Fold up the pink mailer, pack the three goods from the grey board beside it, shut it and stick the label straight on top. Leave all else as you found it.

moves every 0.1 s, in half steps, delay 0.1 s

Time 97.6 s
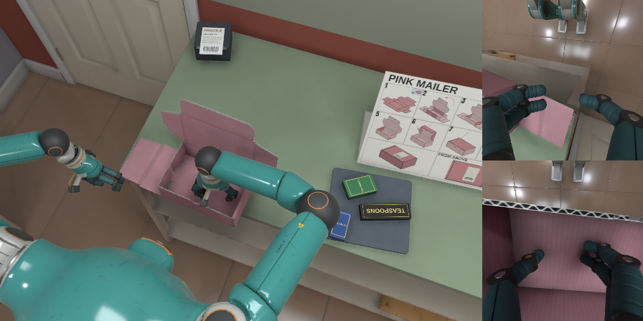C564 R477802369499600501403499525058t500463646i512540647m488536647e540727330 L403793375536593490411537526044t500531630i512470630m488470631e314727351

R505494506497506498500i500498501m500504500 L504516527500508500500
R512488515498516499500t500499500i500497501m500502500 L506520531500510500500
R516492518500524500500t500498500i500499500m500499500 L506522531500510500500
R515508513500522500500i500500499 L506524531500508500500
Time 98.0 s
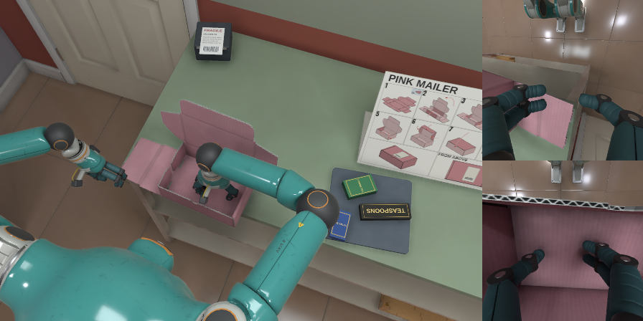C564 R478801371500600500405500531059t500463646i512538648m488540647e540726331 L404796380535593488412537531044t500531630i512470630m488470631e317732354

R507522505 L505522532500508500500
R502526501 L505520528500508500500
R501522498 L503518521500508500500
R503526499i500502500 L503512514
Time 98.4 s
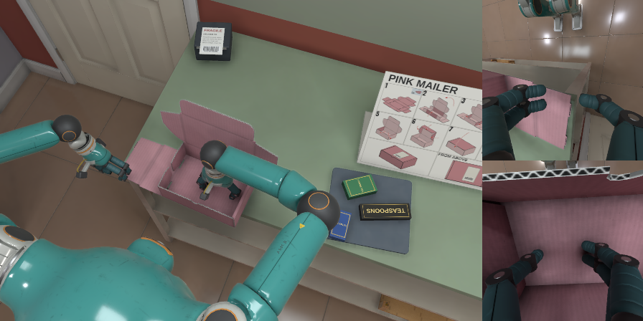C564 R479802373499600501408499540059t500461646i512537646m488538646e540727330 L405800386535593486415537536044t500531630i512470630m488470631e321737357

hold
Ri500503501 L501504503
R504524498498500499500
Ri500504501m500501501
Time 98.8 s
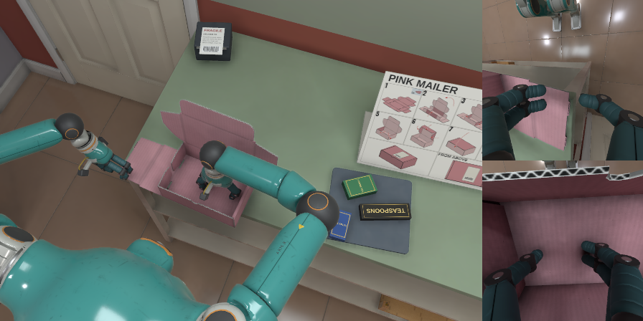C564 R479802373499600501408499540059t500461645i512536646m488537646e540727330 L405802388534593485415537538044t500531630i512470630m488470631e322739358

hold
L504508501e502498504
Ri500505502m500502502 L509520497
L516522494
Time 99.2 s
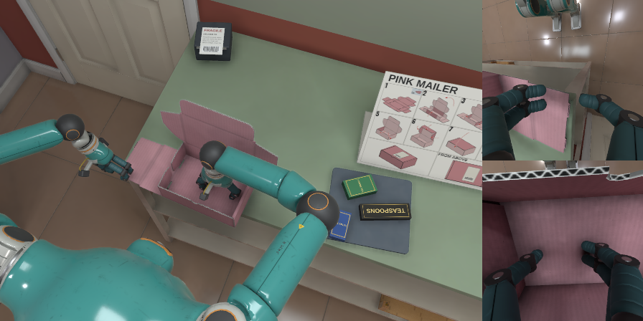C564 R479802373499600501408499540059t500461645i512536646m488537646e540728330 L406804387534593485415537538044t500531630i512470630m488470631e322739358

Ri500506502 L523518491
L528510490
L530504491500498500500
Ri500507501 L525490495t500499500i500505500m500505500
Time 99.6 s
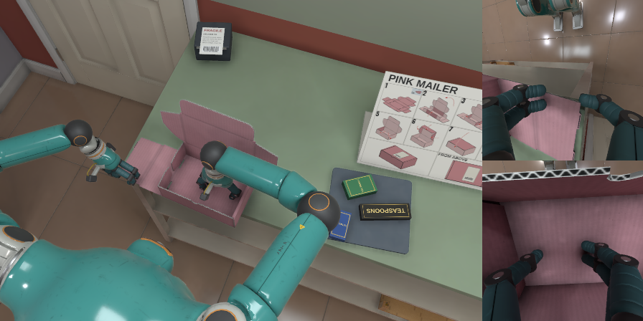C564 R479802373499600501408498540059t500461645i512536646m488537646e541728330 L411806385534593485415537538044t500531630i512470630m488470631e324742359

Rm500503501 L514468500
L512454511i500505500m500505500
Ri500508501 L516454523t500499500i500505500m500505500
L520460531i500505500m500505500
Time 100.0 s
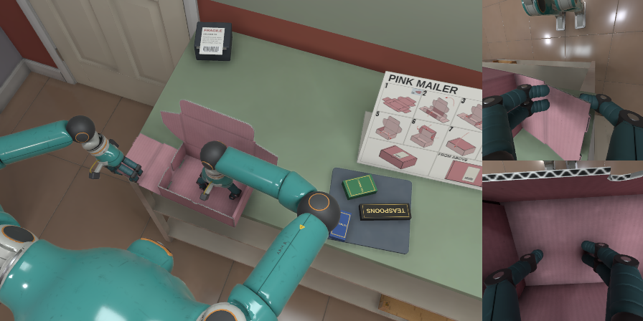C564 R479802373499600501408498540059t500461645i512537646m488538646e541728330 L415798386535593486415537537038t500531630i512476630m488476631e327741362

Ri500508501 L525462531i500505500m500505500
L529462529i500505500m500505500
Ri500509501 L532464527i500505500m500505500
L535464526i500505500m500505500
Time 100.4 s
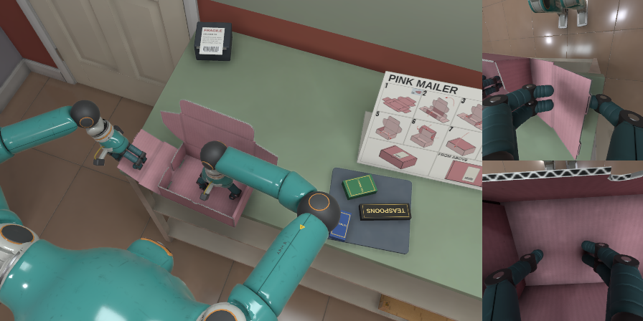C564 R479802373499600501408498540059t500461645i512537646m488538646e541728330 L420790392535593485415538537032t500531630i512481630m488481631e331740366

L538466523t500503500i500505500m500505500
Rt500499501 L534472518t500503501i500505500m500505500
Ri500510501 L527480514i500505500m500505500
Rm500503502 L519488511t500501501i500505500m500505500
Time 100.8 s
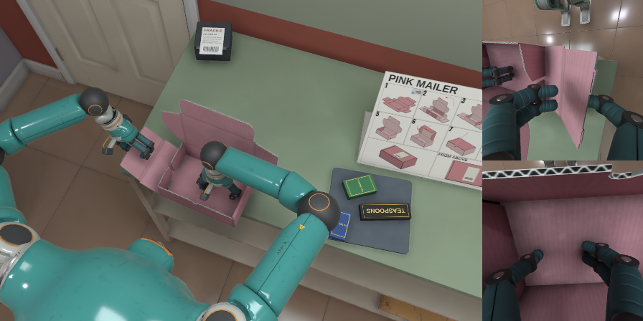C564 R479802373499600501408499540059t500461645i512537646m488538646e541728330 L427783395535593485415538537030t500534631i512487630m488487631e339739372

Li500505500m500505500
Li500505500m500505500
Li500505500m500505500
Ri500506501m500504501 Lt500499500i500499500m500500499
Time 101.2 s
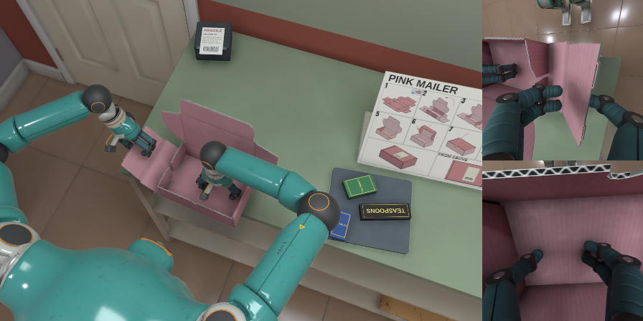C564 R479802373499600501408499540061t500461646i512541647m488537647e541728330 L428782396535593485415538537025t500535632i512492630m488493631e341739373

Rt500499500 Lt500493499i500502498m500503498
Ri500505501 Lt500485495i500507495m500507495
Ri500504501 Lt500478490i500513491m500513491
Lt500481491i500512492m500511492
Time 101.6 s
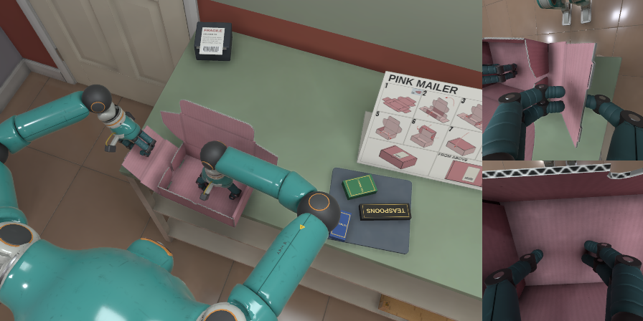C564 R479802373499600501408498540061t500461645i512541647m488537647e541728330 L428782396535593485415538537011t500526629i512497627m488498627e341739373

Ri500503501m500505501 Lt500483491i500514494m500514494
Lt500486493i500512497m500513496
Ri500502501 Lt500485492i500512496m500513495
Ri500501501 L501502503t500482490i500512494m500512493
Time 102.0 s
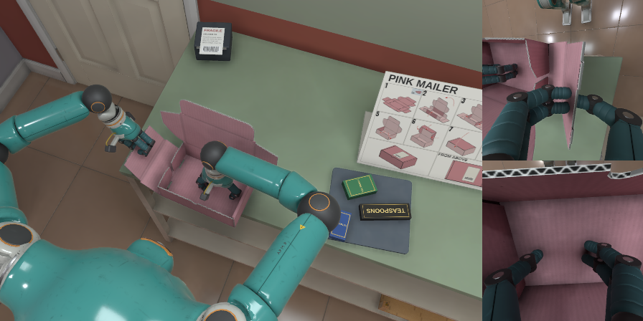C564 R479802373499600501408498540061t500461645i512541647m488537647e541728330 L428782396535593485415538537000t500519628i512504627m488503627e341739373

L501502503t500481488i500511492m500512491
Ri500500501
hold
Rm500506501
Ri500499501
hold
Rt500499501i500498500 L499504504
hold
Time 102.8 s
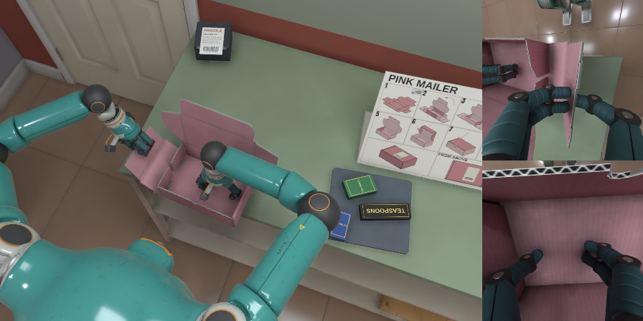C564 R479802373499600501408498540061t500461645i512541647m488537647e541728330 L428782396535592485415538537000t500519629i512504628m488503628e341739373

Ri500497500m500507500
hold
Ri500496500 L502502504
L506500502501500503500i500512491m500513490
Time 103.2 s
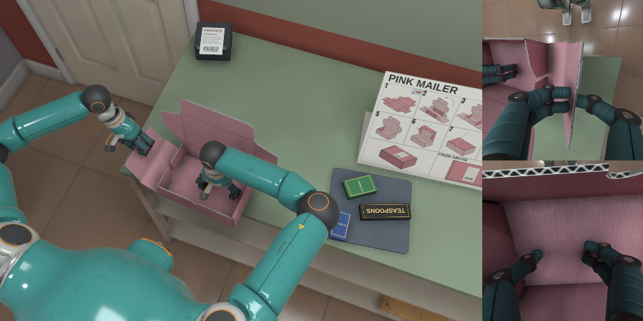C564 R479802373499600501408499540062t500460646i512540646m488538646e540728330 L428782396535592485415538537000t500519629i512504628m488503628e341739373

L516498498503500507500
Ri500498501m500505501 L526496494505500513500
Rt500504499i500497500m500499500 L537494489510500521500
Rt500508499i500494500m500495500 L539496488511500527500
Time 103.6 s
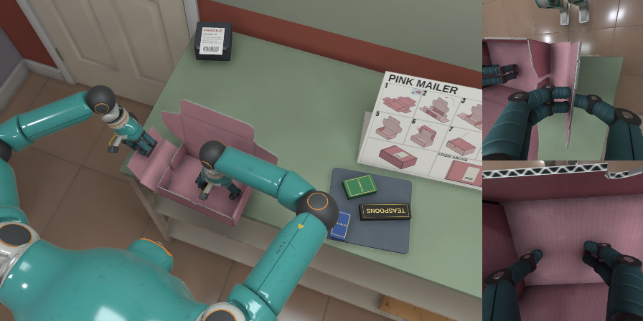C564 R479802373499600501408499540062t500460646i512540646m488539646e540728330 L431781395530594487414533538000t500518628i512504628m488504628e344739375

Rt500509499m500494500 L534506492513500531500
L524520497513500531500
L512536501511500530500
Rt500506499i500495500m500495500 L505546503512500528500
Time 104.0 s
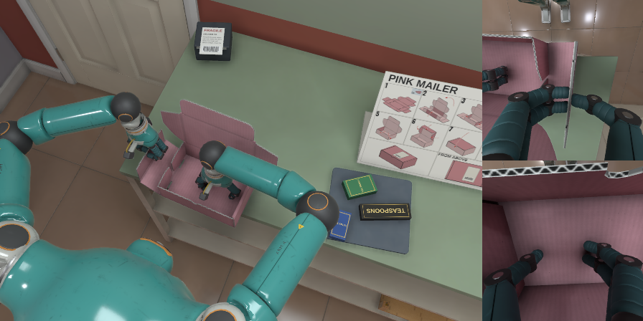C564 R479802373499600501408499540060t500461645i512540646m488538646e540728330 L435782393509600497409509540000t500519628i512503628m488503628e358736381

Rt500504500i500496500m500496500 L505552503510502524500t500482490i500513490m500513489
Rt500503500m500497500 L508550503508502520500e538508504
Rt500502501i500497501m500498501 L513540502509500516500e537500506
Ri500498501 L514526500505500511500t500489494i500508494m500508494e530498506
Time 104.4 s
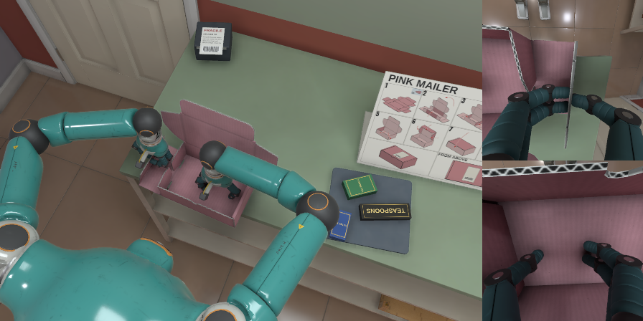C564 R479802373499600501408499540060t500462645i512539646m488538646e540728330 L435792393489599505409488540000t500519628i512504628m488504628e367738383

Rt500501501m500499501 L510516500502500504500t500498499i500502499m500502499
Lt500501500i500499500m500499500
Lt500502500i500497500m500497500
Lt500503500i500496500m500496500
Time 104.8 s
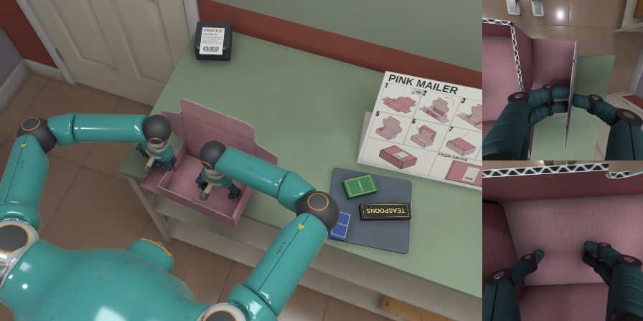C564 R479802373499600501409499540060t500462645i512540646m488538646e540728330 L436794393484598508410482540000t500520628i512503628m488503628e371738384

Lt500505500i500490501m500490501
Rt500499500i500498500 Lt500512502i500474502m500476502
Lt500519506i500470501m500470500
Lt500519508i500478502m500476501
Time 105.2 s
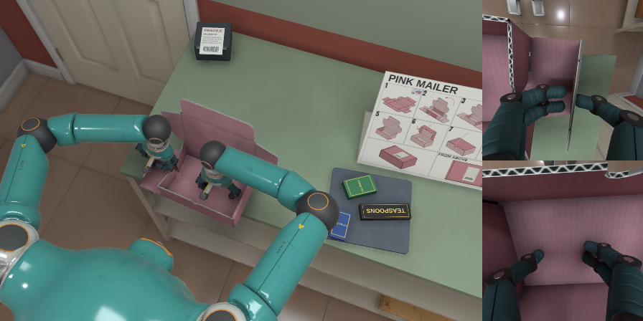C564 R479802373499600501409499540060t500462645i512540646m488538646e540728330 L436795393485598508410483540016t500526628i512493629m488493629e371738384

Lt500515507i500488501m500487501
Rt500501501 L499502502498500499500t500509505m500496501
R505524496497500498500 L494500505496500492500t500494500i500502500m500502500
L487496508491500484500t500483497i500506499m500506499
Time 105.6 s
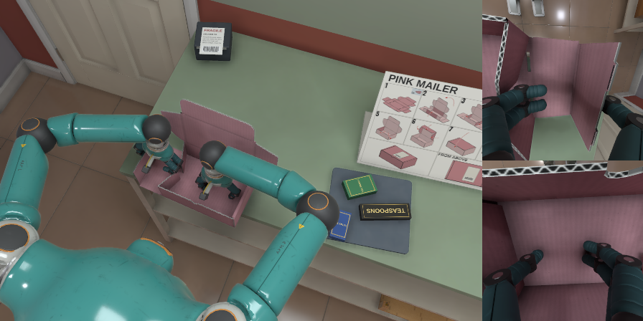C564 R479802373499600501409499540060t500462645i512539646m488538646e540728330 L436795393485599508410483540060t500547636i512471630m488470630e370738384

L482494509487500477500t500478494i500509498m500508498
L475492512486500471500t500494498i500497501m500498501
L472492512487500469500t500497495i500494501m500495501
L472480512490500476500t500500495
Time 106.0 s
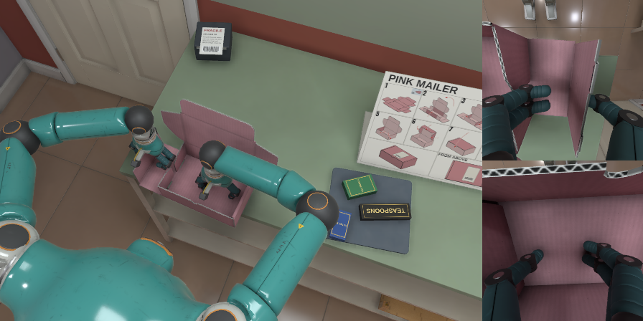C564 R479802373499600501409499540060t500462645i512539646m488538646e540728330 L432793395501600499408501540036t500530632i512476629m488476629e358738381

L472444517495500487500t500499497i500497500
Ri500499501 L461424522498500496500
L436440529t500501501
L423466535
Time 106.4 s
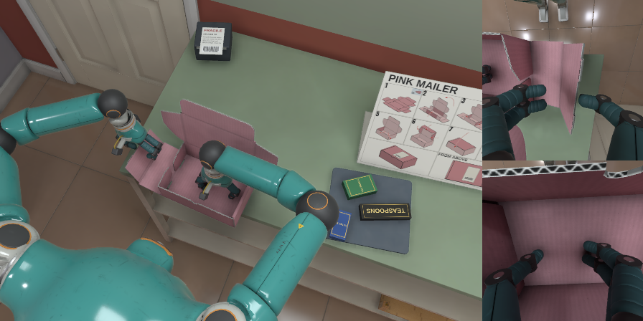C564 R479802373499600501409499540060t500462645i512539646m488538646e540728330 L425782398513599495409514540043t500530629i512470631m488470630e347732378

L433484532
L454492522
L479498513
hold
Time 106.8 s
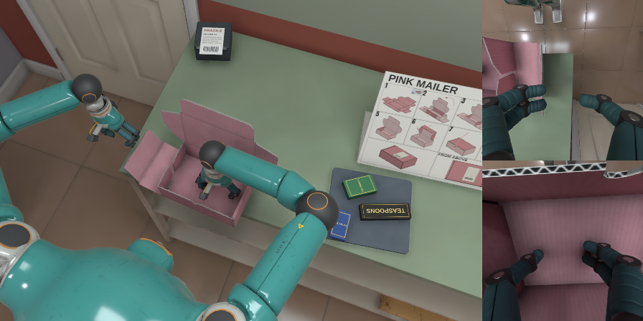C564 R479802373499600501409499540060t500462645i512539646m488538646e540728330 L410777404513599495409514540044t500531629i512470631m488470630e337726373

hold
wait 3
L502500501
hold
hold
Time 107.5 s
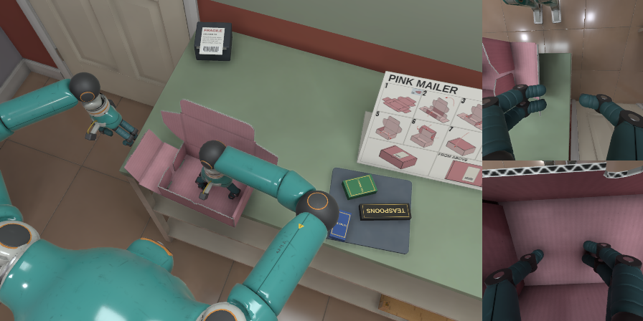C564 R479802373499600501409499540060t500462645i512539646m488538646e540728330 L410777404513599495409514540044t500531629i512470631m488470630e337726373

hold
Lt500501501i500499501m500499501
Lt500508508i500492508m500491508
Lt500523516i500476515m500476515
Lt500536515i500465515m500465515
Lt500534507i500470508m500470508
